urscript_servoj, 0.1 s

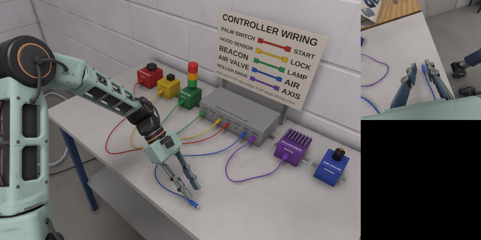R joints -52 39 -36 113 -27 54 128, 450 -24 74, 2 -72 -70, -100 -2 0, 29. Torso joints 330. Base. Camera 69 -319 755, 57 50 -65, 67 -75 0
servoj([-0.9107, 0.6742, -0.6346, 1.9638, -0.4650, 0.9391, 2.2260])
rq_move(202)
set_torso([0.330])
set_base([0.000, 0.000, 0.0000])

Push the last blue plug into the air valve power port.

servoj([-0.9009, 0.7340, -0.6185, 1.9676, -0.4456, 0.8926, 2.2553])
